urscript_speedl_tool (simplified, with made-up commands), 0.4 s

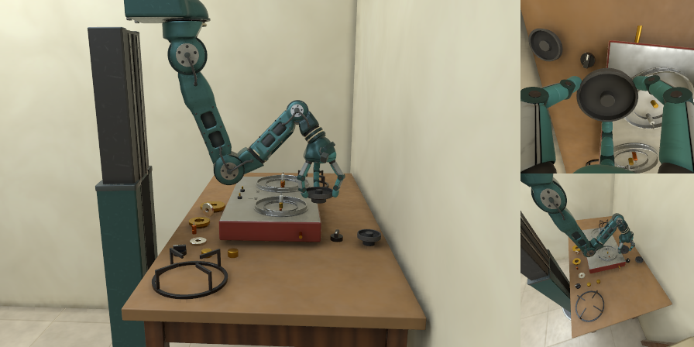R 173 380 1292, 0 100 -1, -87 1 49, 83, tips 0 -50 152, 43 25 152, -44 25 152. Base. Camera 527, 0 24 97, 100 1 0

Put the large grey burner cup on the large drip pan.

speedl(in_tool([-0.168, 0.166, -0.033, -0.02, -0.01, -0.27]), a=5)
rq_move(137)
set_thumb([0.000, 0.000, 0.000])
set_index([0.000, 0.000, 0.000])
set_middle([0.000, 0.000, 0.000])
set_base([0.000, 0.000, 0.000])
